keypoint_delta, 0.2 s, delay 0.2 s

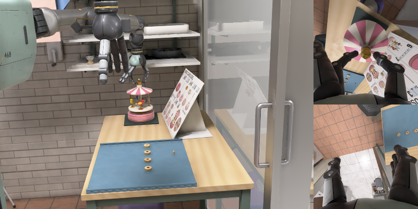R -125 148 864, 0 100 0, 12 0 99, 126, tips 0 -75 145, 23 74 147, 0 74 147, -23 74 147. L -114 367 1811, 0 100 -1, 91 0 42, 36, tips 0 28 145, 23 -101 131, 0 -26 146, -23 -103 129. Base. Camera 591, -1 27 96, 100 4 0

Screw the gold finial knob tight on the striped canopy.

R500500500t500500500i500500500m500500500r500500500 L500502501504499501496499497t500501500i500498498m500499500r500501501 B500500500
